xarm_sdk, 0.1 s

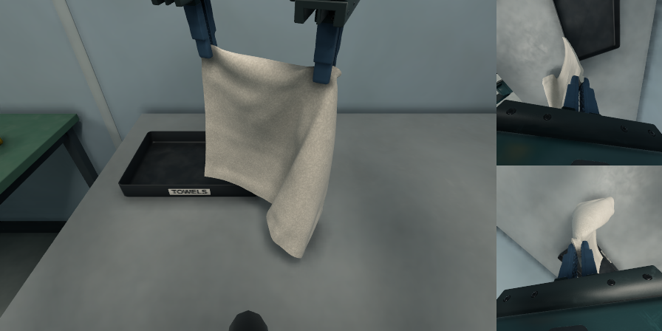R 430 -97 1147, 18 -10 -98, -86 47 -21, 8. L 518 63 1151, 18 -11 -98, 86 -46 21, 5. Base. Head 0 40. Camera 114 0 1253, 77 0 -64, 0 -100 0
right.set_servo_cartesian([430.0, -96.5, 1147.1, -167.9, 0.0, -118.5])
right.set_gripper_position(65)
left.set_servo_cartesian([518.0, 63.2, 1151.3, 168.1, 0.7, 61.6])
left.set_gripper_position(35)
base.move(0.0, 0.0, 0.0)
head.move(0.0, 40.1)

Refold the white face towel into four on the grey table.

right.set_servo_cartesian([423.1, -121.1, 1147.1, -167.0, -0.6, -124.0])
right.set_gripper_position(51)
left.set_servo_cartesian([526.9, 26.6, 1150.2, 166.3, 0.8, 55.5])
left.set_gripper_position(40)
base.move(0.0, -0.1, 0.0)
